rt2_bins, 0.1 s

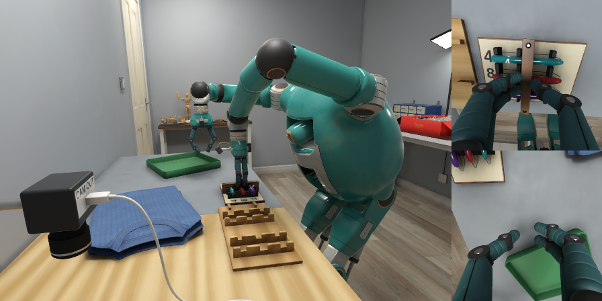R 473 -198 134, 1 0 -100, 98 -19 0, 22, tips 0 -20 146, 12 20 147, -12 19 147. L 397 11 50, 1 5 -100, -21 -98 -5, 10, tips 0 13 145, 12 -14 146, -12 -14 146. Base. Camera 732 878 365, -31 -93 -21, -95 32 -4

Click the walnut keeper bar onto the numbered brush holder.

0 128 128 128 128 128 128 210 128 128 128 128 128 128 128 128 128 128 128 129 128 128 128 255 128 128 128 128 128 128 128 128 128 128 128 128
